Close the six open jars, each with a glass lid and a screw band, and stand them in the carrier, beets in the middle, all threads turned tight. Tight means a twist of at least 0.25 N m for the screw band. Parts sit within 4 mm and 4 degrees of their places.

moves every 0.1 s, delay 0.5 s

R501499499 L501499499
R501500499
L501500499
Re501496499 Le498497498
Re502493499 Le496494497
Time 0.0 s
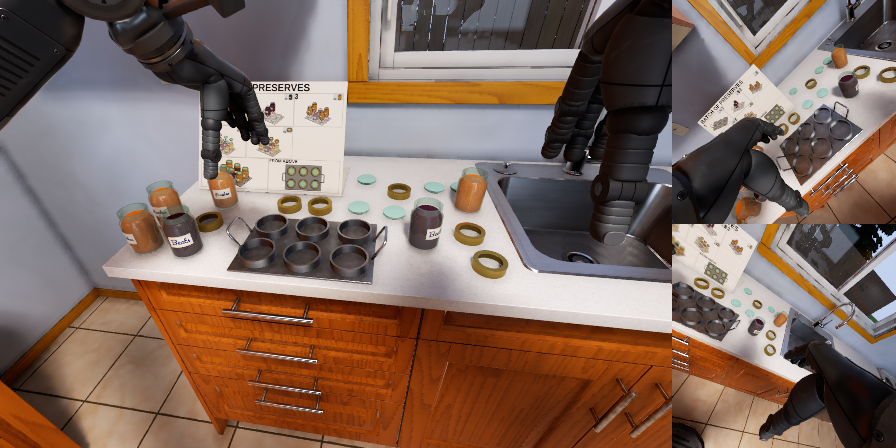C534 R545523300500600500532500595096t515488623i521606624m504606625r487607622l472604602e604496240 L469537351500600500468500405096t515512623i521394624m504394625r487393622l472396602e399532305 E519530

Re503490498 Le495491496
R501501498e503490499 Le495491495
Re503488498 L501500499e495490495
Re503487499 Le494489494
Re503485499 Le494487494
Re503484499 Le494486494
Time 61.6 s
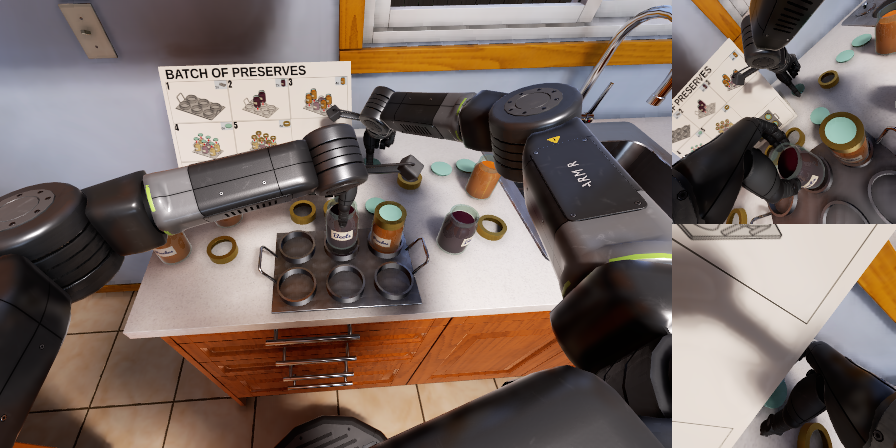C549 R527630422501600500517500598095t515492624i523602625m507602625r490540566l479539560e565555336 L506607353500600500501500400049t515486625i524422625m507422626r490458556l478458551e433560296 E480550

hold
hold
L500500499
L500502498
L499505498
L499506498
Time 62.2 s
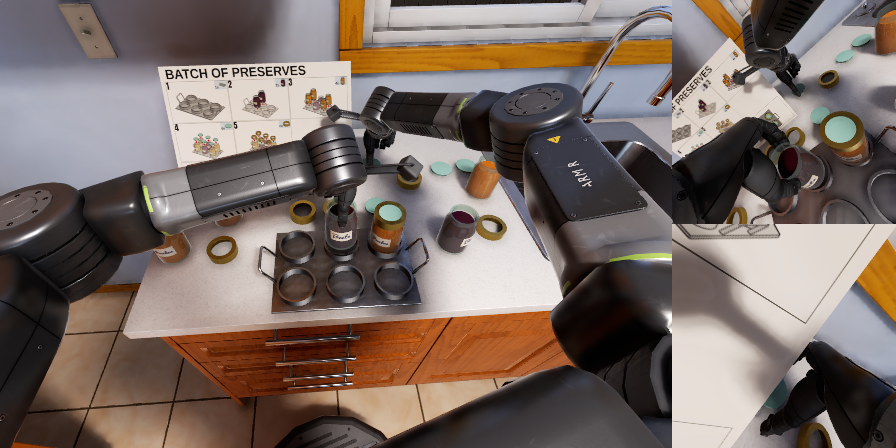C549 R527630422501600500517500598095t515492624i523602625m507602625r490540566l479539560e565555336 L506607353500600500501500400049t515486625i524422625m507422626r490458556l478458551e433560296 E480550

L499509499
L500511499
L500511498
L500508498
L499504498
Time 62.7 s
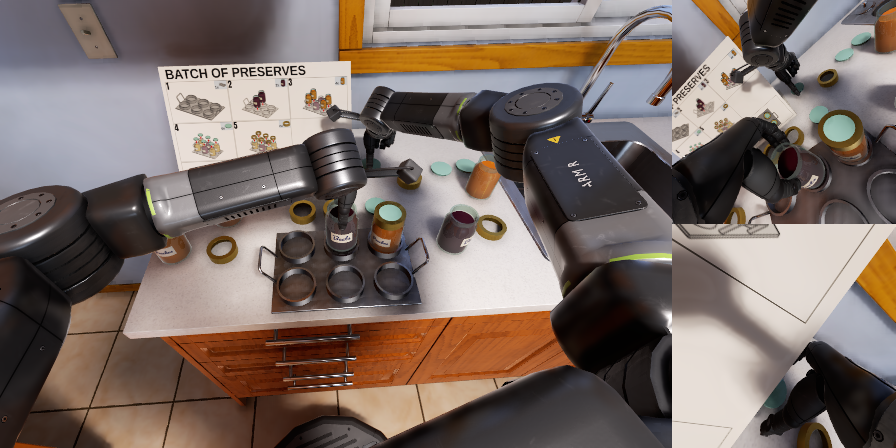C549 R527630422501600500517500598095t515492624i523602625m507602625r490540566l479539560e565555336 L506610353500600500501500400049t515486625i524422625m507422626r490458556l478458551e433561296 E480550

hold
hold
hold
R498506498500500501500t500507500i500496500m500494500 Lt501481497i499508499m499511497
R498512497t500513500i500490500m500489500 Lt500499500i500500501m500501500
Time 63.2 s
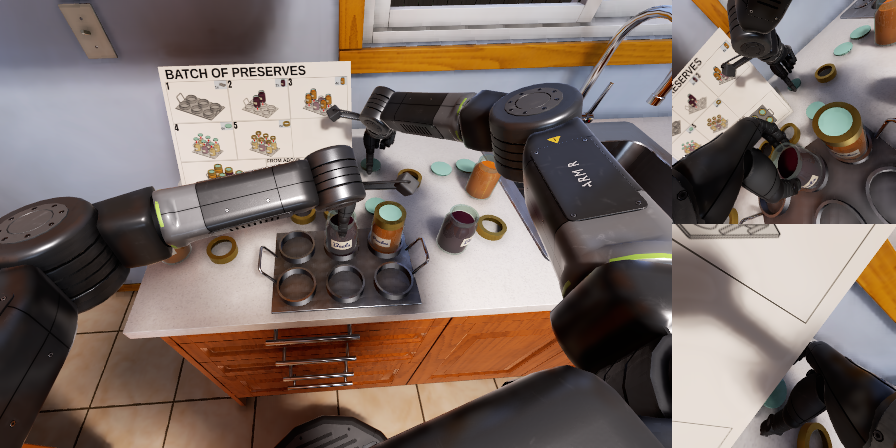C549 R527630422501600500517500598095t515492624i523602625m507602625r490540566l479539560e565555336 L506615353500600500501500400049t515486625i524422625m507422626r490458556l478458551e433565295 E480550

R498514497t500513500i500489499m500488500 Lt500501500i500499500m500499500
R499510498t500513500i500490499m500488500 Lt500501500i500499500m500498500
R499505498t500513500i500489500m500488500 L498497499501499497500t499501500i500498500m500498500
Rt500514500i500487500m500488500 L498496499501496494500t499501500i500497500m500497500
Rt500511500i500487500m500488500 L497495498501493489500t499507500i500492500m500493500r500500503l500502503
Rt500503500i500499500m500498500 L497496498501491485500t499512499i500487499m500488499r500501504l500501503
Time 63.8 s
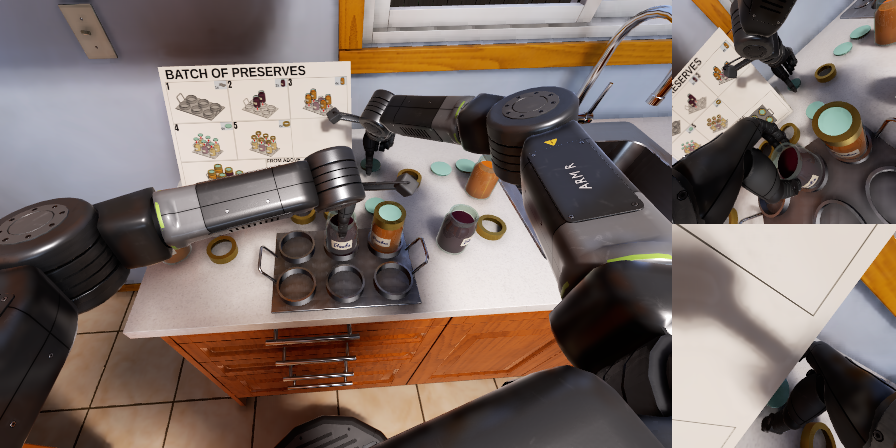C549 R527634422500600500517500598078t515501624i523594626m506594625r490540566l479539560e564558336 L506615353500600500501500400052t516488625i524421626m506421626r490458556l478458551e433565296 E480550

Rt501517497i499495499m500494498r500500498l500501498 L497499498502489483500t500515499i500484499m500485499r501503505l501502506e484514492
R499499498t502530493i499489499m499488497r500500497l501500497 L497502498502488483500t500509500i500490500r500501505l501500504
R500492498t503534491i499485498m499485496l501501497 L497503497503489483500i500496500m500495500r500500504l500500503
R500482498500499500500t503534490i499482497m499481495r500500497l501501497 L497504497504489482500t500499500r500499503l500500502
R499467494500497500500i498481497r500500497e514480499 L497504497505489483500t500499500r500500502
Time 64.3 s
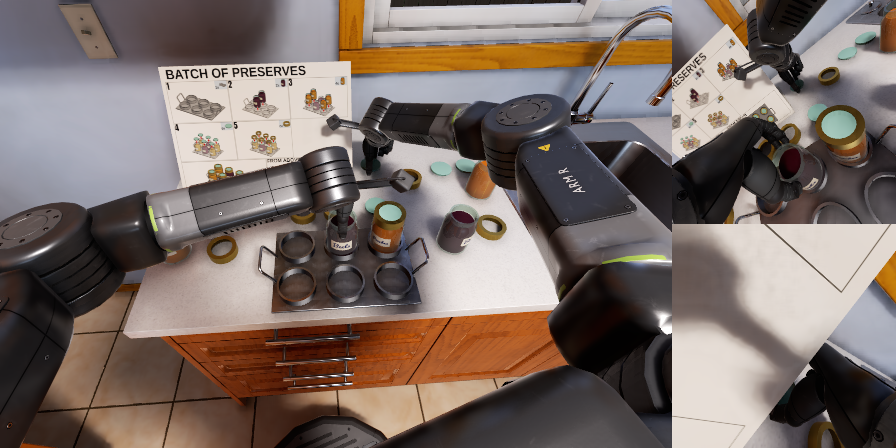C549 R526636422500600500517500598051t515514625i524579625m507580626r490540566l479539560e564558336 L506614353510600501508501400063t515493625i524415626m506415626r490458558l478459552e429568294 E480550

R498458488500493500500t502533491l500500498e522473497 L497504496505488483500r500500502
R497456475500489500500r500500497l500500498e532469493 L498505496506489483500l500500501
R496459464500485500500e539471489 L498504496507489483500r500500501
R494468454500484500500t502534490m501482495r500501497l500501498e542477485 L498505496507489484500
R493477449500483500500e539483484 L498506497507488484500l501501501
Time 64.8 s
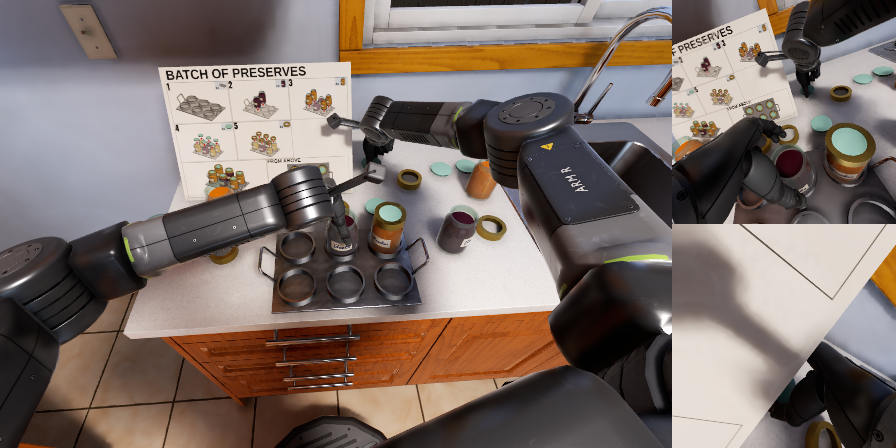C549 R527632422500600500516500599048t515517624i524580625m505581625r490540562l479540556e567555336 L505615353537592511527501404086t515504624i524403625m506403625r490459564l478460558e422578288 E480550

R492484445500483500500 L498505497508489485500
R492489444499483500500r500501498l500501498 L498506497509489485500
R490490444499484500500 L498505496510489485500e505529479
R488490445499483500500 L499506496510488485500e508529479
R485489445500483500500r499502499 L499505496511488486500e511528478
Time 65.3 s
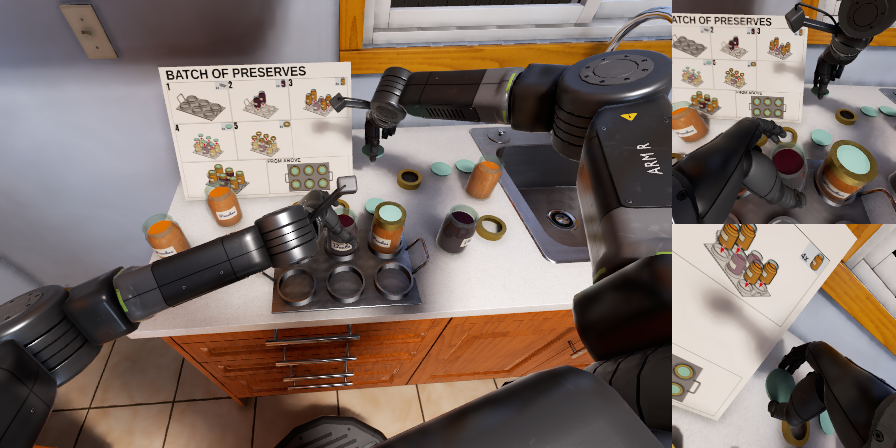C549 R525614407500600501495499600048t515517624i524579625m506580625r490541558l479541553e585542331 L505617353558576529545500411086t515504624i524403625m506403625r490460566l478460559e418591280 E480550

R482489446499483500500 L499505497512488487500e514528477
R477488449499483500500 L500505497512489487500
R474488452499483500500 L500506498512489488500
R474490458500484500500e497493501 L500505498510491490500
R477495466500486500500e494493503 L499504498507494493500
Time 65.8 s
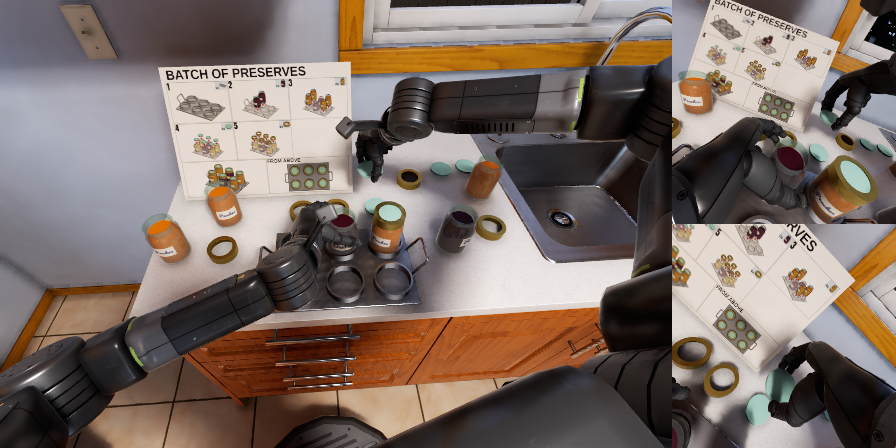C549 R520609381500600501467499594048t515517624i524579625m506580625r490542556l478542551e599539323 L505620353566554552561500421086t515504624i524403625m506403625r490460566l479461560e421606270 E480550

R483501478500489500500 L499502498
R490506487499493500500
R496506494499496500500
hold
hold
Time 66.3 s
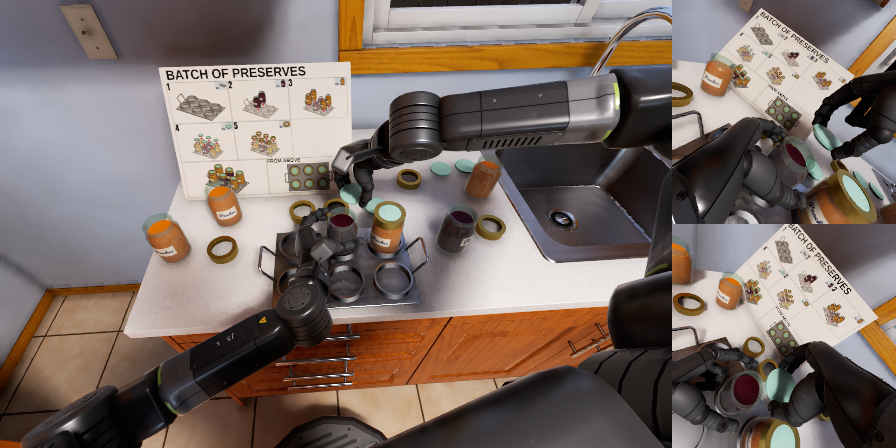C549 R509604358499600501443499582048t515517624i524579625m506580625r490543556l478542550e599537323 L505622353564530571574500433086t515504624i524403625m506403625r490460566l479461560e428616260 E480550

hold
R499498499
hold
hold
hold
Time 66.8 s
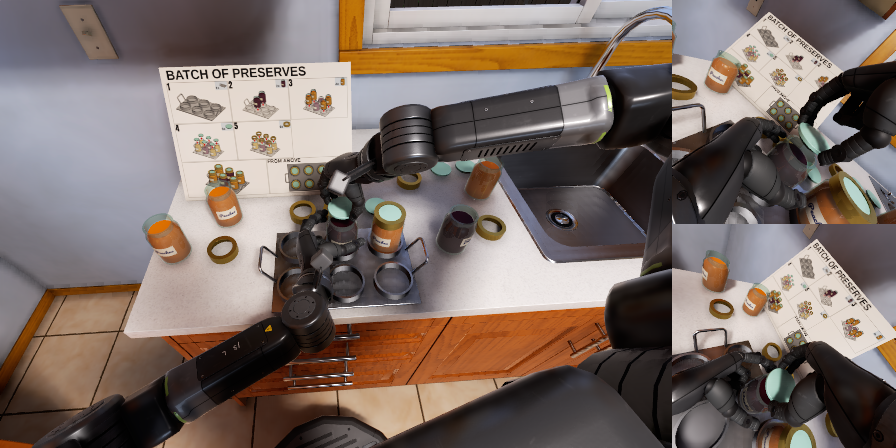C549 R506606353499600500435500576048t515517624i524579625m506580625r490543556l478542550e598537324 L505622353564528572575500434086t515504624i524403625m506403625r490460566l479461560e428617260 E480550

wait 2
R499502497
R499506496501500499500
R499509496
R499510497
R500508498
R500506499
R500504499
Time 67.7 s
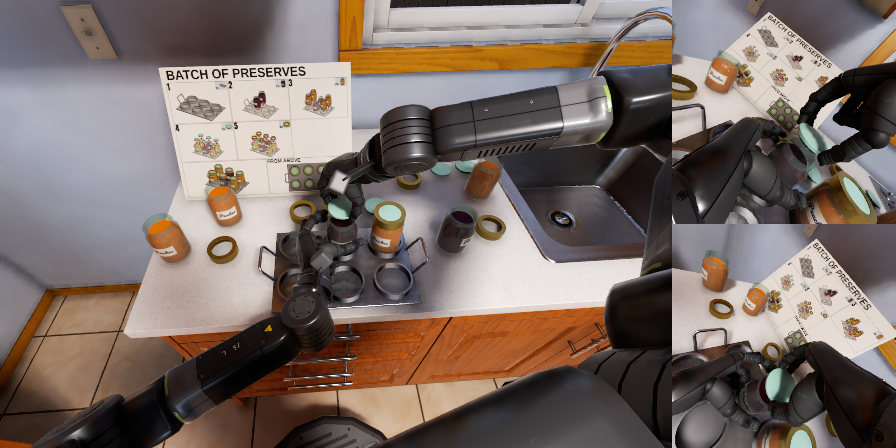C549 R506606353499600500435500576048t515517624i524579625m506580625r490543556l478542550e598538324 L505622353564528572575500434086t515504624i524403625m506403625r490460566l479461560e428617260 E480550

R499503499
hold
hold
Rt504534490
hold
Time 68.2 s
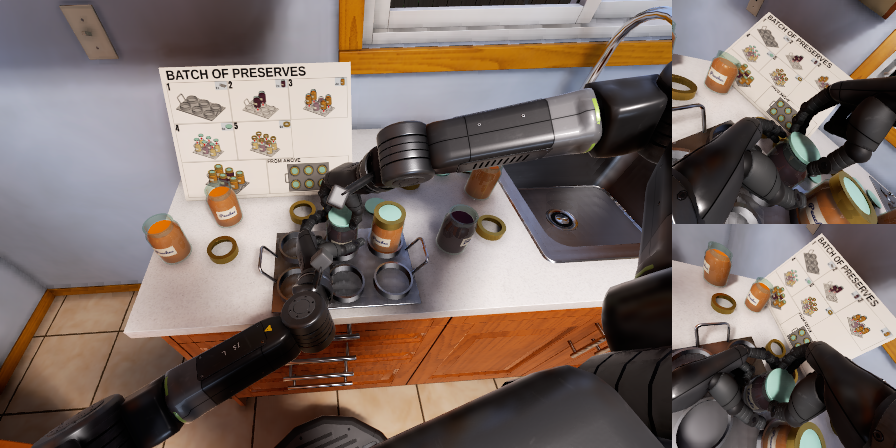C549 R506611353500600501435500576048t515517624i524579625m506580625r490543556l478542550e597540325 L505622353564528572575500434086t515504624i524403625m506403625r490460566l479461560e428617260 E480550

hold
hold
hold
Rt501518497i499491499m500490498 L500498497t500494500i500506500m500506500
R500499498t499500500i500499500m500499500 Lt500489500i500512500m500511500
Rt500499500i500501500m500501500 L500499497t500488500i500512500m500512500
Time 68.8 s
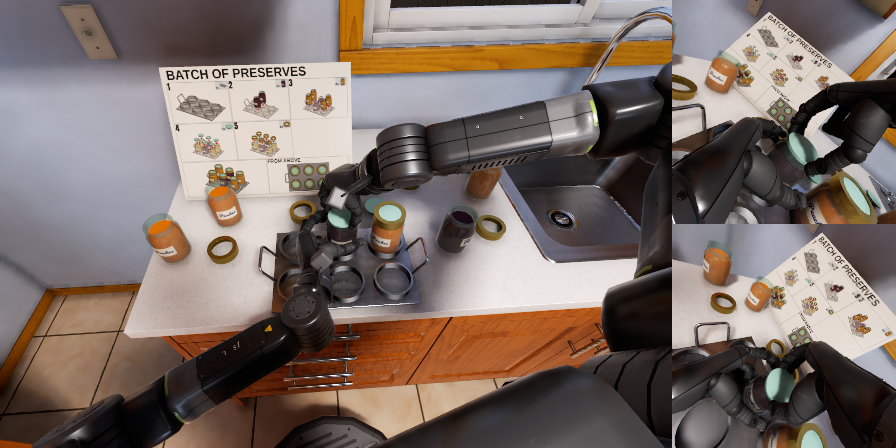C549 R506612353500600501435499576048t515517624i524579625m506580625r490543556l478542550e597540325 L505622353564528572575500434086t515504624i524403625m506403625r490460566l479461560e428617260 E480550

R500497498t500499500i500501500m500501500 Lt500489500i500512500m500512500
R499491498t500499500i500502500m500502500 Lt500489500i499500500m500512500
R500484499t500498500i500502500m500502500 Lt499500500i499501500m500501500
R508480500500498500500t500490500i500508500m500508500r500498504l500499503 Lt500487499i499506500m500504499r500500499l500500499
R520482502500495500500t500486500i500513500m500513500r500499504 Lt502473496i499514499m499511497r500500497l500500497
R536485505500491500500t500484500i499513500m500516500r500498507l501498506 Lt503464493i499518498m499517496l501500497
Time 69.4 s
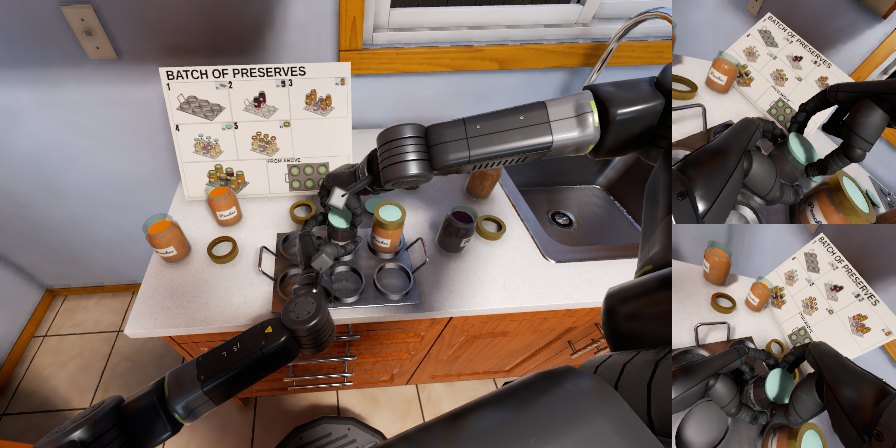C549 R506612353500600501435500576052t515514624i524581625m506582625r490543556l478542550e597540325 L505622352564528572575500434064t515493624i524413625m506414625r490460566l479461560e428617259 E480550

R547489506500489500500t500487500i500513500m500513500r500500504l501499503e540503465 Lt502466493r500500497
R553491508500488500500i500506500m500506500r500500503 Lt502464493i499520498m500519496r500500497l501499497
R555493508500487500500m500501500r500500502l500500502
R555495508500486499500m500499500r500500502 Lr500500497l500500498
R556495508500486499500i500505498m500499500r500500502 Lt502464492r500500497l500500498
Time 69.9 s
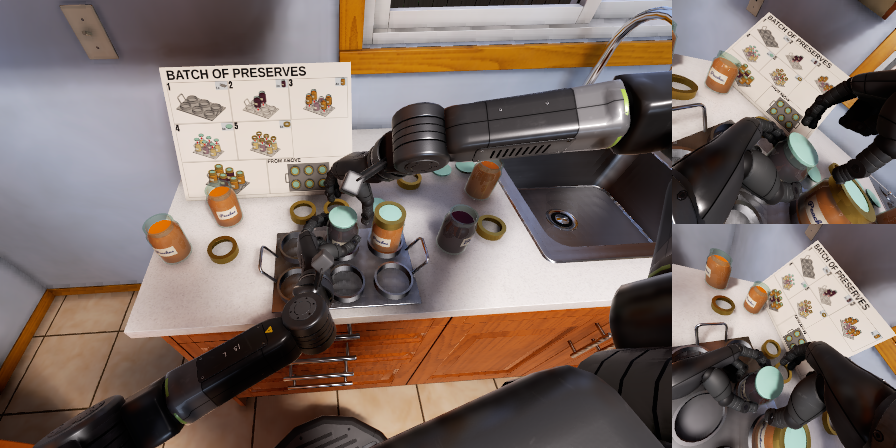C549 R514604354500600501431500572079t515500625i524594626m506596625r490541560l478540554e606539318 L506622352564528572575500434059t515490624i523415625m506416625r490460564l479461557e429617259 E480550

R556495508500486499500i500506498l500500502
R555496508500486500500r500499501
R555496508500486500500l501500501 Lt503464492r500499498l500499498
R556496508500487499500r500499501
R556499508500487499500
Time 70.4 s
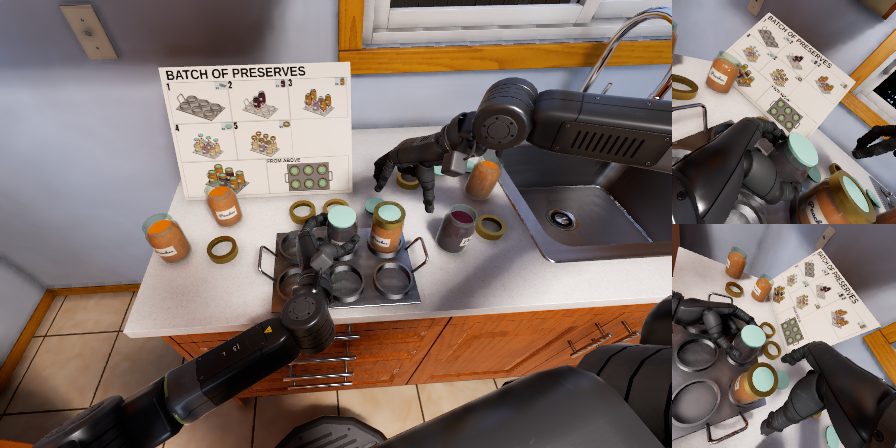C549 R541601358500600500417500555091t515493624i524597627m506601625r490541564l478540558e623545299 L505622352564528572575500434059t515490625i524416625m507416625r490460560l479460554e428617259 E480550

R554505508500486499500l500499500 Lr499499499l500499499
R551515508500486499500
R546526507500486499500
R536538505500487499500 Lr500498499
R527545504501487499500
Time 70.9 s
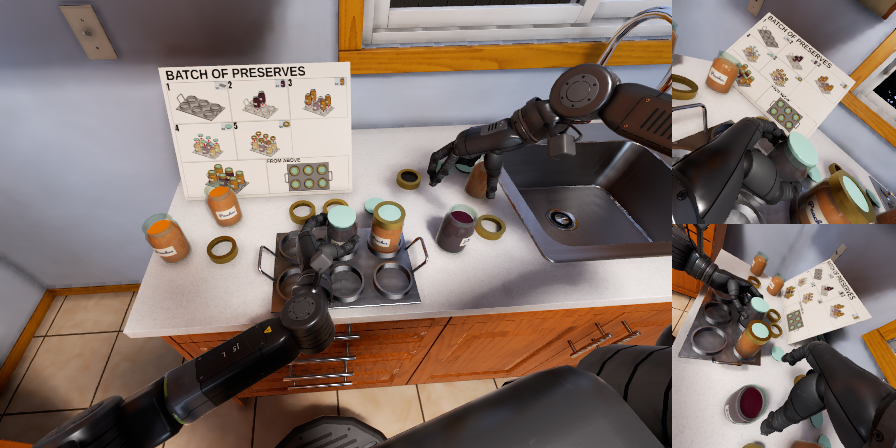C549 R568600363500600500407500536092t515493624i523598627m506601625r490540566l479540559e628550289 L505622352564528572575500434059t515490625i524416625m507416625r490459557l479459551e428617259 E480550

R515545502501487499500
R507541501500488500500
R501530500500491500500
R500520499500494500500
R499509499501497499500
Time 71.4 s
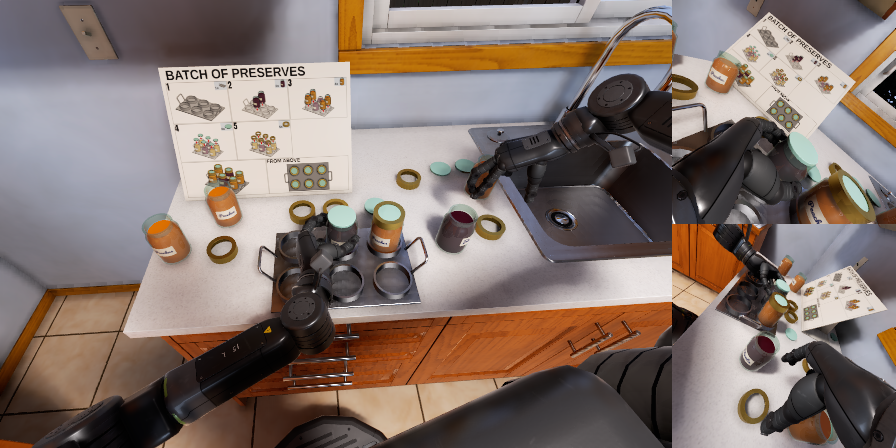C549 R589614366500600500401500514092t515493624i523598627m506601625r490540566l478539559e627550293 L505622352564528572575500434059t515490625i524416625m507416625r490457556l478458551e428617259 E480550

hold
R499499499
hold
hold
hold
